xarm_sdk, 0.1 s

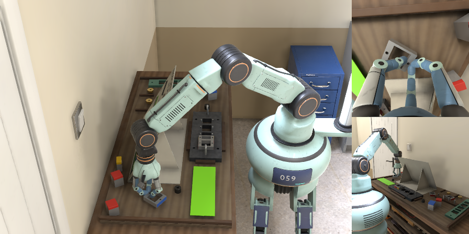R 275 -523 51, 1 -1 -100, -55 -84 0, 5, tips 0 -15 145, 5 7 142, -5 7 142. Base. Camera 1439 -302 1165, -82 -8 -56, -8 100 -3
arm.set_servo_cartesian([274.5, -523.5, 50.8, 179.9, -0.5, -33.3])
arm.set_gripper_position(31)
arm.move_thumb(0.0, -15.2, 145.0)
arm.move_index(4.7, 6.6, 142.3)
arm.move_middle(-5.5, 6.5, 142.4)
base.move(0.0, 0.0, 0.0)

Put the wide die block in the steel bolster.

arm.set_servo_cartesian([259.5, -479.7, 70.6, 180.0, -0.5, -32.0])
arm.set_gripper_position(144)
arm.move_thumb(0.0, 12.6, 127.0)
arm.move_index(-21.0, -11.9, 117.4)
arm.move_middle(20.4, -11.9, 117.3)
base.move(-0.1, 0.2, 0.0)
